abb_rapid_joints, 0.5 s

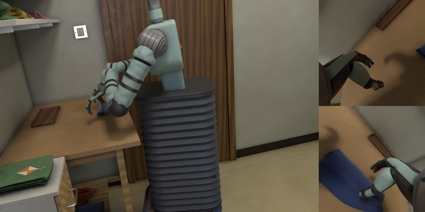R joints 28 55 -44 121 49 -78 71, 435 -196 61, 0 0 -100, 97 25 0, 66, tips 12 0 104, 18 79 106, 3 78 105. L joints 36 18 -55 116 57 -146 141, 395 50 74, 0 0 -100, -94 -35 0, 53, tips 13 -6 104, 18 -72 105, 4 -72 105. Torso joints 272. Base. Camera -53 1431 534, 8 -94 -32, -99 -5 -11
T_ROB_R: MoveAbsJ [28.3,54.7,-43.8,121.1,49.1,-78.2,71.4], vmax, fine, tool0;
T_ROB_R: g_MoveTo 65.8;
T_ROB_R: Set_thumb [12.2,0.0,104.3];
T_ROB_R: Set_index [17.7,78.6,105.6];
T_ROB_R: Set_middle [3.3,78.4,105.2];
T_ROB_L: MoveAbsJ [36.0,18.2,-55.0,115.7,56.8,-146.5,141.0], vmax, fine, tool0;
T_ROB_L: g_MoveTo 53.3;
T_ROB_L: Set_thumb [12.6,-6.4,104.3];
T_ROB_L: Set_index [17.7,-72.3,105.2];
T_ROB_L: Set_middle [3.7,-72.3,105.3];
Set_torso [271.5];
Set_base [0.0,0.0,0.0];

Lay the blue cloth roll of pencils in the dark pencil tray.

T_ROB_R: MoveAbsJ [22.4,60.3,-40.5,124.7,47.5,-76.4,74.6], vmax, fine, tool0;
T_ROB_R: g_MoveTo 66.2;
T_ROB_R: Set_thumb [12.3,0.0,104.3];
T_ROB_R: Set_index [17.6,78.8,105.6];
T_ROB_R: Set_middle [3.4,79.1,105.1];
T_ROB_L: g_MoveTo 53.7;
T_ROB_L: Set_thumb [12.6,-5.5,104.2];
T_ROB_L: Set_index [17.6,-72.2,105.2];
T_ROB_L: Set_middle [3.7,-72.5,105.3];
Set_base [0.0,0.0,4.6];
